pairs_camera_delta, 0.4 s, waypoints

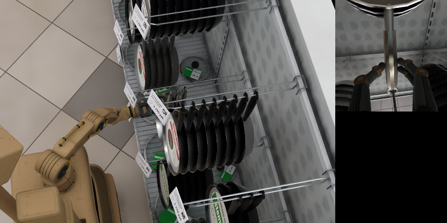R -1 -39 2092, 96 -25 14, -29 -88 38, 22, tips 0 -18 123, 10 18 124, -10 19 123. Camera 2524, 3 -40 -92

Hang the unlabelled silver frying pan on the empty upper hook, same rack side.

position x=+1 y=-3 z=-5 grip=-19 thumb thumb_x=+0 thumb_y=+32 thumb_z=-20 index index_x=+0 index_y=-26 index_z=-13 middle middle_x=+0 middle_y=-27 middle_z=-12
